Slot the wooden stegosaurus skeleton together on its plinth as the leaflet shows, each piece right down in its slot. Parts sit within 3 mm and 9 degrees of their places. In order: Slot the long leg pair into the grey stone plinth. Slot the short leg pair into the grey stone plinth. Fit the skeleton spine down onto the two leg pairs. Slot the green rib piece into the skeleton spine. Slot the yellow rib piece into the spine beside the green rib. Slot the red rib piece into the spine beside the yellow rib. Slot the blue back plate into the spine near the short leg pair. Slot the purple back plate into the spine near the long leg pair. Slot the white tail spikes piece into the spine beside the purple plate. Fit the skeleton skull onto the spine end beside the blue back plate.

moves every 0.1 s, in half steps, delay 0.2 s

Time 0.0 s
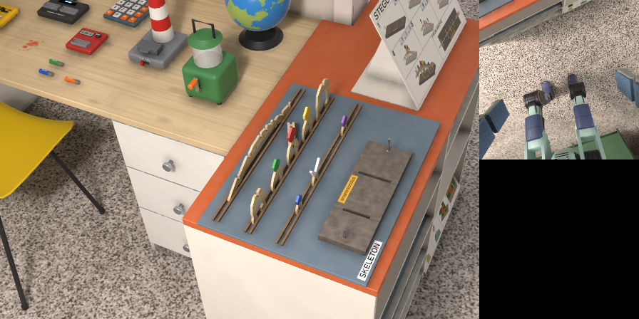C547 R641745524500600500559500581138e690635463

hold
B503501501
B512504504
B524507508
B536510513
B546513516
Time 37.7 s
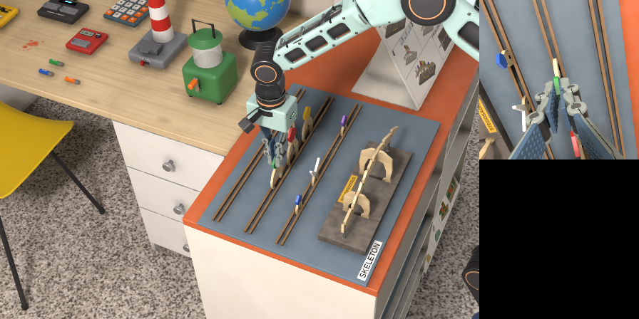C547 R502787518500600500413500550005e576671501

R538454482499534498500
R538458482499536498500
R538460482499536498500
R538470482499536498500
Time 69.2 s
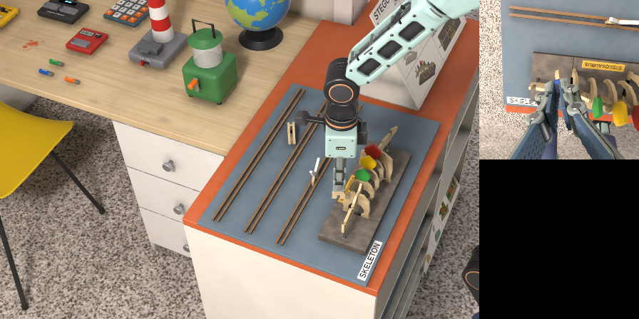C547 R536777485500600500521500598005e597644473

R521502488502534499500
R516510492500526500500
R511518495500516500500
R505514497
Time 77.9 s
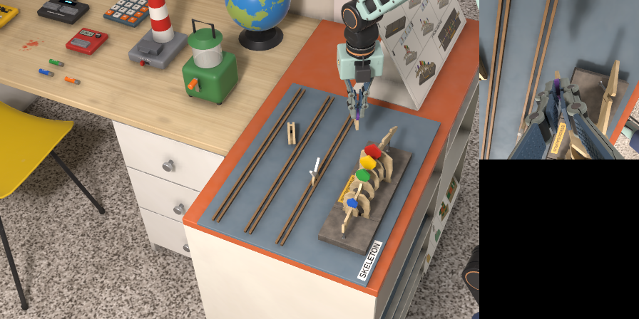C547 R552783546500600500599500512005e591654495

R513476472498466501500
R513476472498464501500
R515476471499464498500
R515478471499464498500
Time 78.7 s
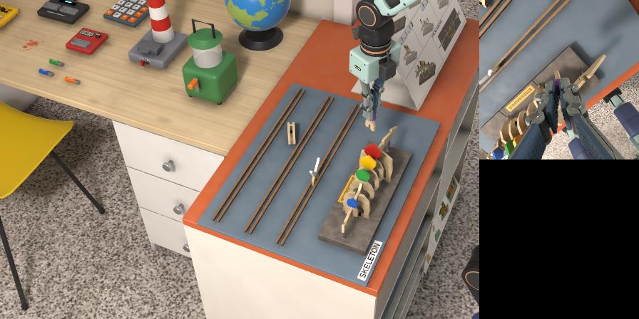C547 R558772534501600500578500562005e604644487

R515490471498464501500
R514496473500466500500
R512502474499468498500
R510510480499474498500
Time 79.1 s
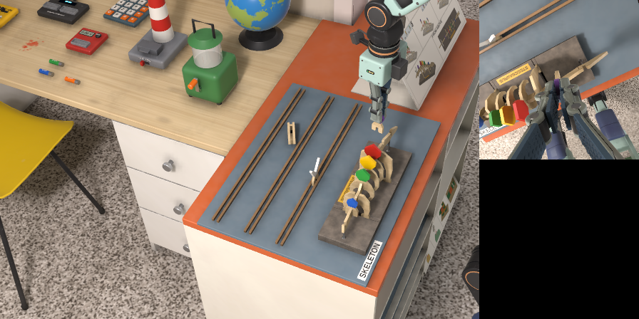C547 R561770528500600500559500581005e609641484

R507516488499484498500
R504512494500492500500
hold
R500500500
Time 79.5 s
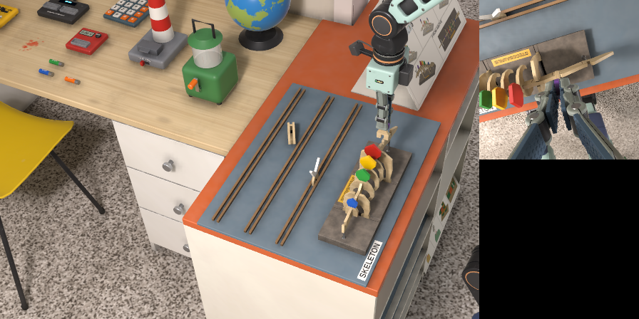C547 R563773524501600500547500588005e610640484

hold
R500502500
R500508500
R500516500
R500518500501500502500
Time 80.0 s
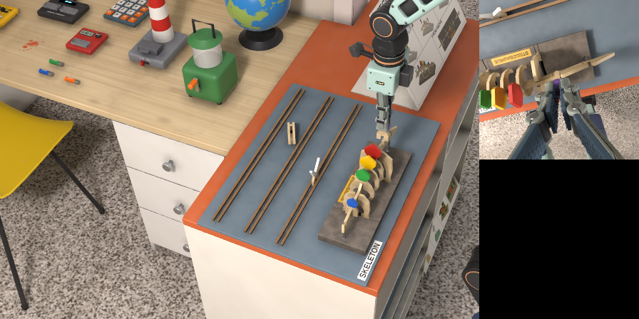C547 R563773524501600500547500588005e609641485

R500516500
R502518499
R500522500
R500524500
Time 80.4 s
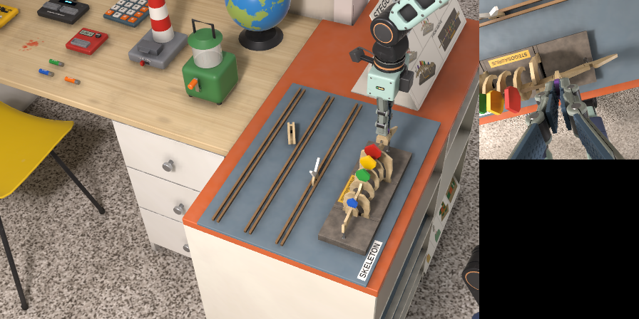C547 R563777524500600500547500588005e607642486

R500522500
R500514500
hold
R500504500
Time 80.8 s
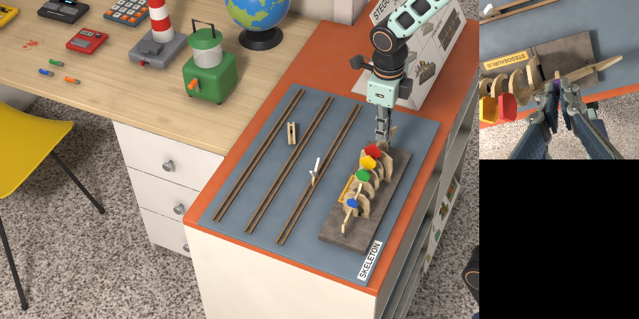C547 R563781524500600500547500588005e605643488

hold
R500504500500500500510
hold
hold
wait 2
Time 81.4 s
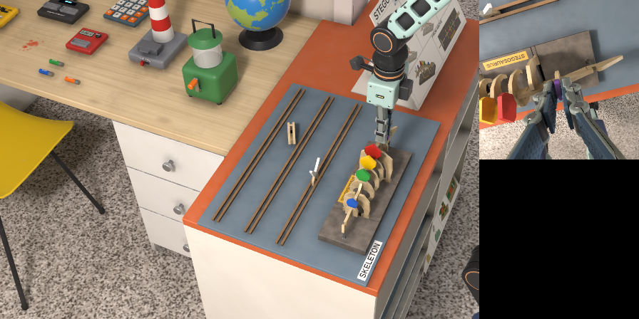C547 R563782524500600500547500588016e604644488

hold
R500480500
R498462501502498499500
R490454498502488499500
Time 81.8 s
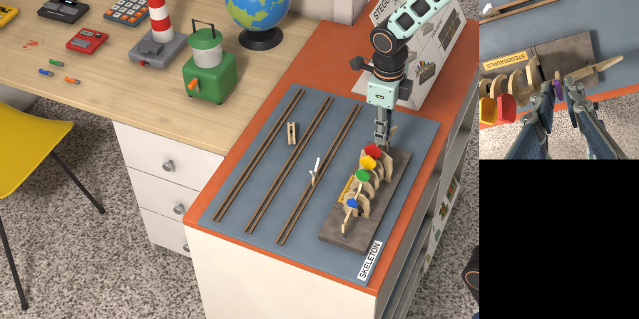C547 R563780524500600500547500588016e605643487

R480458496500480500500
R474476497497472499500
R470496497499464498510
R467510496500462500500
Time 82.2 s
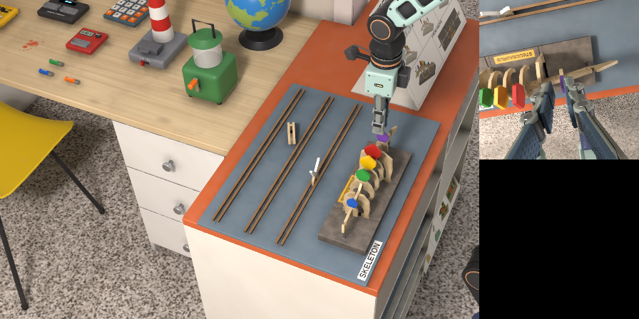C547 R560772524500600501534500594016e609641485

R467512496500464500500
R470514497500464500500
R467514496500464500500
R467514496498464501500
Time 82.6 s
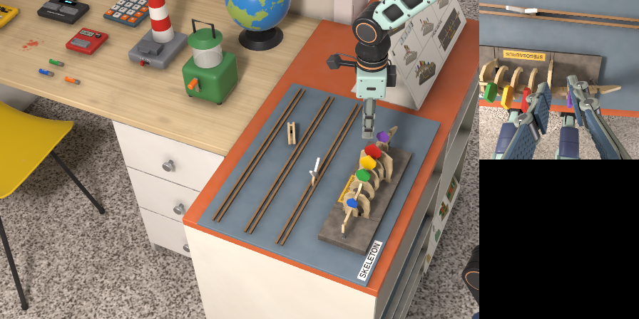C547 R552774523501600501506499600026e604643487

R469514495499464503500e478512509
R467516496501462502500e477514507
R467518496500462500500
R468518498500464500500
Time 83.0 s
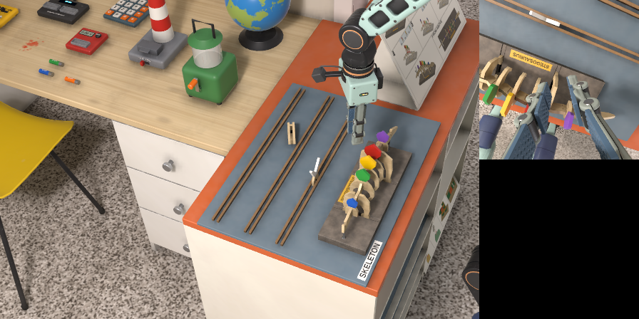C547 R545778522500600500478500597026e599646490

R469520495501464502500
R468520493501464502500
R467520496500464500500
R468518498500462500500
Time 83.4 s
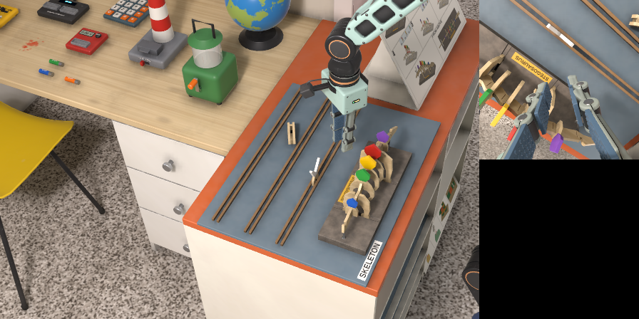C547 R538782521500600500452500587026e595651493

R467518496498464501500
R469520495500464500500
R469520495501464502500
R469518495501464502500
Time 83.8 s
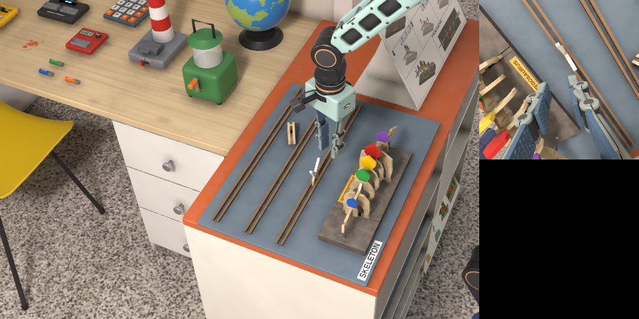C547 R531786520501600500429501570026e590656497

R470518497500466500500
R477514498500474500500
R484508499499482503500
R493504499
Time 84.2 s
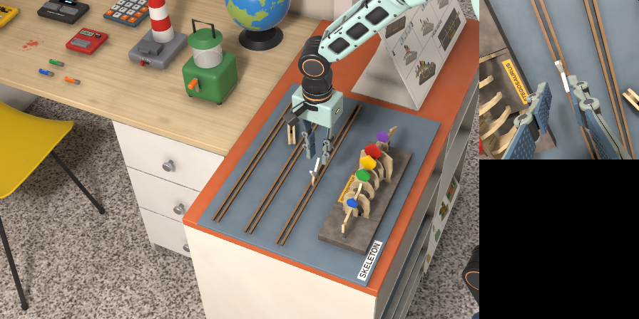C547 R525790519501600500414501551026e586660500

R497502499500498500500
R499500498
hold
hold
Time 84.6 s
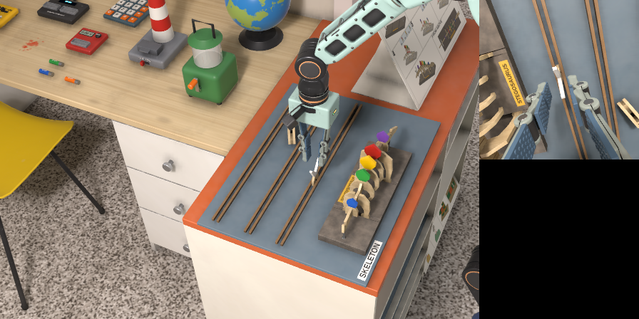C547 R524790519500600500412500547026e585661500

hold
R500510500
R503524501
R503538501
R502544499
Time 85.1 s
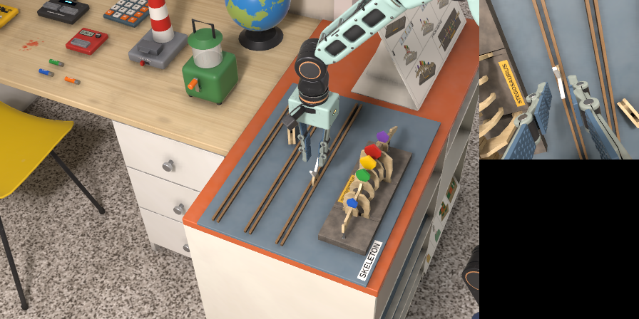C547 R524792519500600500412500547026e584662501

R500538500
R500526500
R500514500
hold
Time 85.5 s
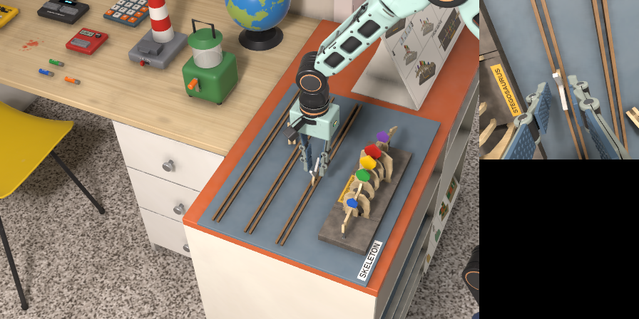C547 R524800519500600500412500547026e581667503

hold
R500500500500498500474
R500500500
hold
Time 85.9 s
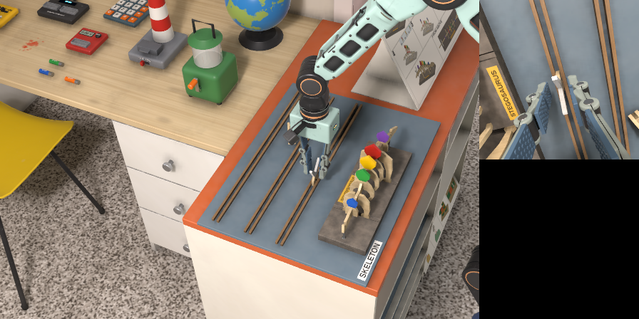C547 R524802519500600500412500547026e581667503

hold
hold
hold
hold
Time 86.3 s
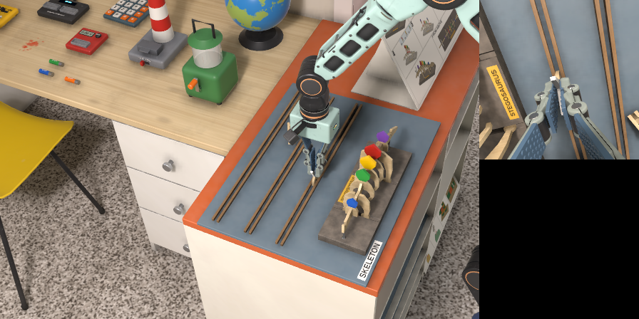C547 R524802519500600500411500546005e581667503

hold
R501482502500502500500
R505464502500506500500
R518456505500516500500
R528458511500526500500
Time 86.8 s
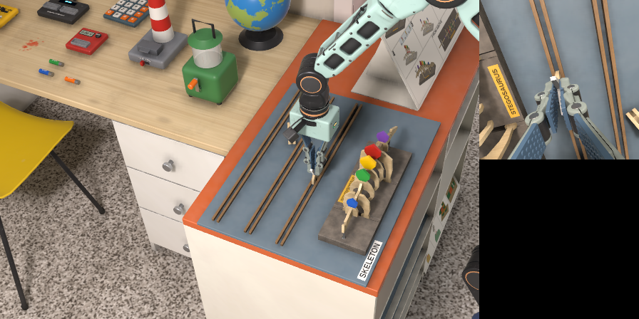C547 R525798519500600500412500548005e583664502

R533464513499532498500
R536470514499536498500
R538474515500538500500
R538474515500536500500
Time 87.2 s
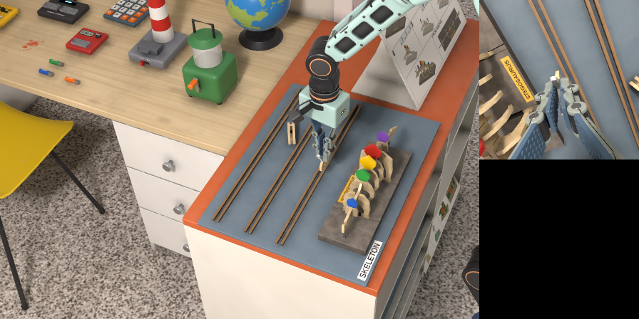C547 R531789522500600500426500567005e589657499

R538474515499536498500
R536474516499536498500
R536474514501536497500
R537472513502536499500
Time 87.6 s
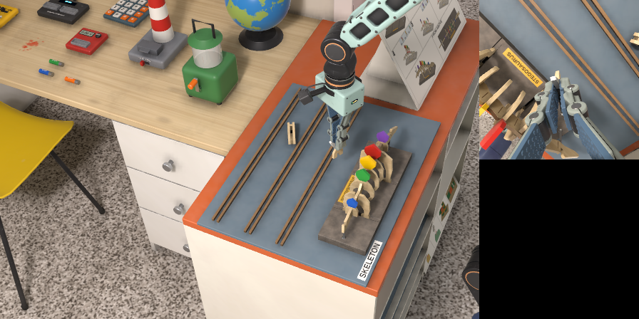C547 R541783526500600500451500587005e595652497

R537474513500536500500
R536474516500534500500
R536474516499536498500
R537474513499536498500
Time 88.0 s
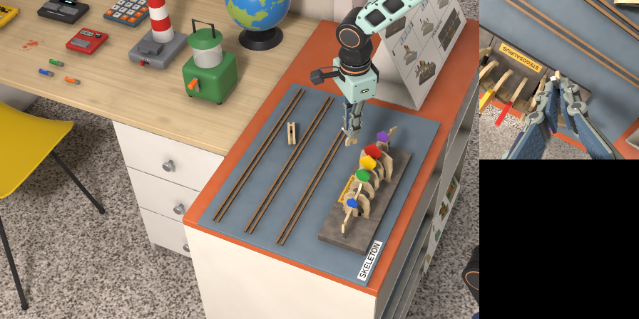C547 R548778529500600500473500596005e601647494

R537476513500536500500
R537478513500536500500
R538486515499536498500
R536496516499534498500
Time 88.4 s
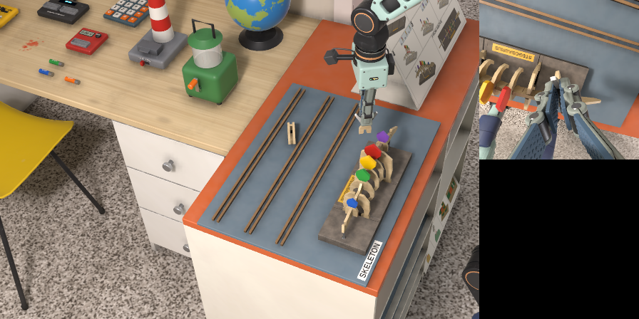C547 R556772531500600500501500600005e607643490

R536504516500536500500
R536508514500536500500
R536512514501534497500
R533518513501532497500
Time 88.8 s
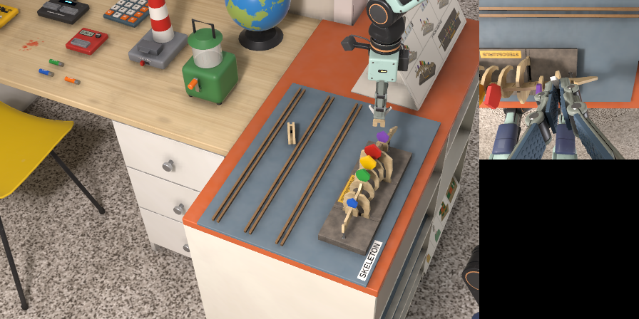C547 R565773535500600500531500595005e609642490

R525524510500524500500
R519524506500516500500
R508516503500508500500
hold
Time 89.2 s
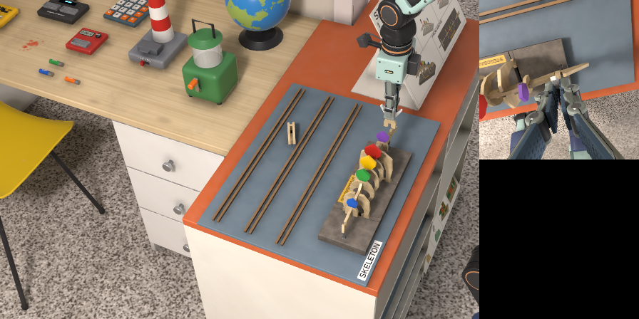C547 R570777537501600500546500589005e608643492

hold
hold
R500506500499500503500
R500514500
R500516500498502501500
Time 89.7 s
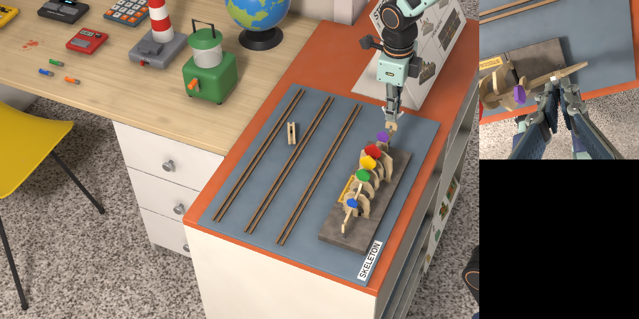C547 R570778537500600499547500588005e608643493

R500516500
R500520500
R500524500
R500524500
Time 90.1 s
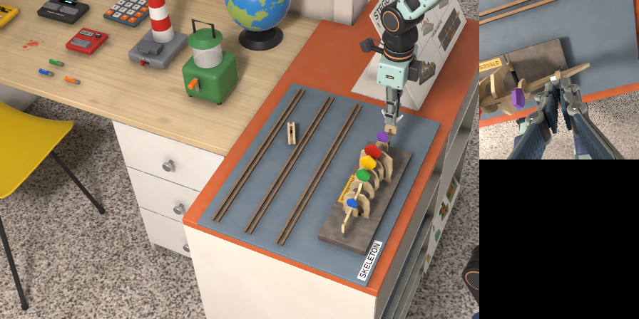C547 R570782537500600498548502588005e606645495

R500522500
R500512500
hold
hold
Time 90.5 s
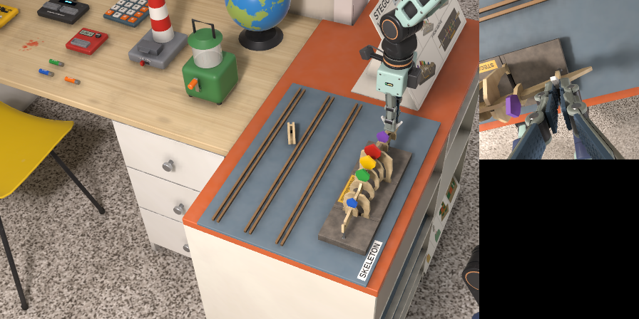C547 R570787537500600498548502588005e604647497

hold
R500502500500500500510
hold
hold
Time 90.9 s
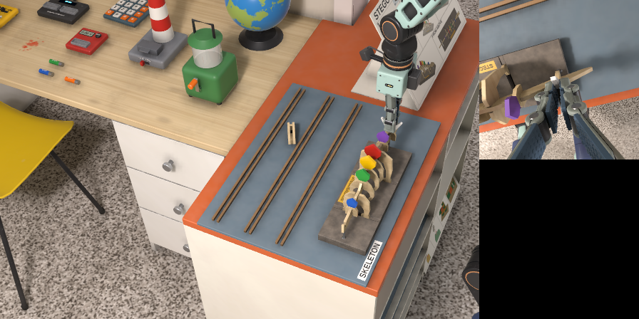C547 R570787537499600498548502588005e604647497

hold
hold
hold
R500482500
R498462501
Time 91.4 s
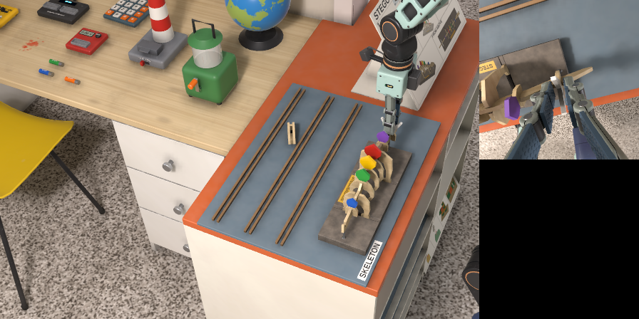C547 R570787537500600498548502588016e604647497

R485448505500506500500
R469446513500516500500
R451468522500526500500
R438498528500534500520
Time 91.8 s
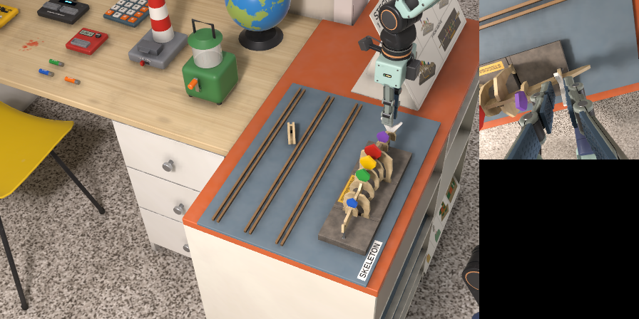C547 R567777538499600499552502585016e607644493

R432518529500536500500
R433526528500536500500
R433528528502536499500
R433530528502536499500
